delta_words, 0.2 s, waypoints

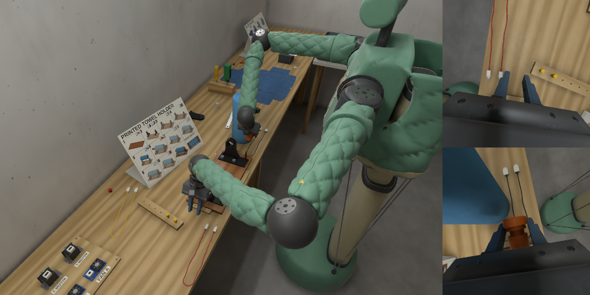R 157 978 1203, 21 87 44, 90 0 -43, 44. L -115 975 705, -14 94 -31, -90 0 43, 28. Base. Camera 1098, 0 67 75, 100 1 0

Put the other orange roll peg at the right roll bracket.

R left 45 down 6 away 9 tipaway 0 close 10 L right 0 B500500500
